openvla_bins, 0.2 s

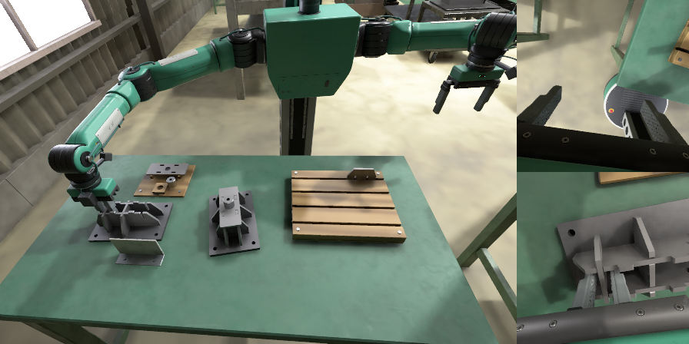R -450 120 794, 6 73 68, 100 -3 -6, 20. L 588 -190 776, 6 72 69, -100 6 2, 110. Base. Camera 1476, -6 -73 -68

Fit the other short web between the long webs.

127 113 113 128 127 127 46 128 128 128 128 128 128 255 128 128 128
